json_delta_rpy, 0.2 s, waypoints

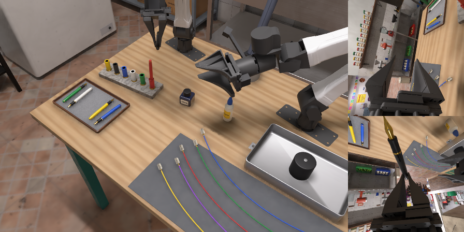R 358 -96 271, 36 43 -82, -77 64 0, 11. L 317 43 228, 86 -47 -22, -28 -6 -96, 50. Camera 794 491 766, -42 -51 -75, -75 66 -3

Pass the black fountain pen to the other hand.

{"right": {"position": {"x": -1.7, "y": 0.6, "z": 1.1}, "grip": 0.08}, "left": {"position": {"x": -25.0, "y": -81.2, "z": 21.3}, "rotation": {"roll": 6.2, "pitch": -13.0, "yaw": -2.5}}}
